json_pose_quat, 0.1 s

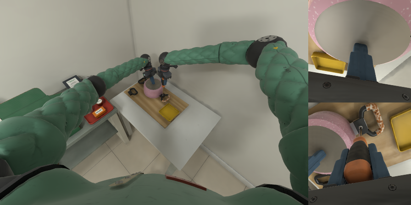R 856 -9 949, -1 0 -100, -80 -60 1, 29. L 926 78 865, -28 -32 -91, 76 -65 0, 0. Base. Head 5 53. Camera 139 6 1662, 59 5 -81, 8 -100 0
{"right": {"position": [0.856, -0.009, 0.949], "rotation": [0.004, 0.895, -0.445, -0.004], "gripper": 0.029}, "left": {"position": [0.926, 0.078, 0.865], "rotation": [0.089, 0.886, 0.409, -0.198], "gripper": 0.000}, "base": [0.000, 0.000, 0.000], "head": [0.082, 0.934]}

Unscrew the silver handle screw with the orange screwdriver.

{"right": {"position": [0.856, -0.007, 0.947], "rotation": [0.000, 0.977, -0.214, -0.001], "gripper": 0.000}, "left": {"position": [0.925, 0.078, 0.857], "rotation": [0.089, 0.886, 0.410, -0.197]}, "head": [0.080, 0.932]}
